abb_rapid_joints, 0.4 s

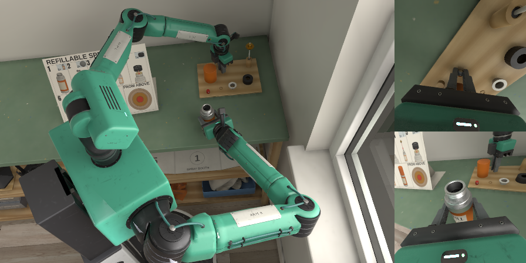R joints 69 18 -103 104 -144 14 -148, 468 192 92, 10 90 -42, 99 -12 -1, 57. L joints 87 45 -113 69 -83 65 -158, 688 413 24, 0 0 -100, 0 -100 0, 14. Torso joints 714. Base. Camera 68 -533 1327, 22 48 -85, 84 -54 -8
T_ROB_R: MoveAbsJ [69.2,18.1,-102.7,104.0,-144.1,13.9,-147.5], vmax, fine, tool0;
T_ROB_R: g_MoveTo 57.1;
T_ROB_L: MoveAbsJ [86.8,45.2,-113.4,68.8,-82.6,65.0,-157.6], vmax, fine, tool0;
T_ROB_L: g_MoveTo 14.0;
Set_torso [713.5];
Set_base [0.0,0.0,0.0];

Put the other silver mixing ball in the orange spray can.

T_ROB_R: MoveAbsJ [69.4,18.2,-102.5,104.4,-144.0,14.1,-147.4], vmax, fine, tool0;
T_ROB_R: g_MoveTo 47.4;
T_ROB_L: MoveAbsJ [96.2,48.7,-115.5,78.5,-81.6,70.3,-152.7], vmax, fine, tool0;
T_ROB_L: g_MoveTo 0.0;
Set_torso [710.5];
